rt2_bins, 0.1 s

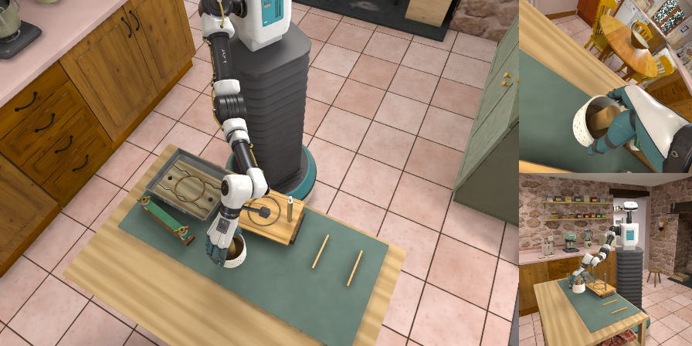R 607 -506 120, 0 0 -100, 50 -87 0, 96, tips 15 -10 124, 21 104 125, 4 102 126, -13 98 122, -27 99 105. Base. Camera 1008 -579 1167, -47 23 -85, 52 86 -5

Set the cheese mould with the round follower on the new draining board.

0 128 128 129 128 128 128 34 128 128 128 128 128 128 128 128 128 128 128 128 128 128 128 128 128 128
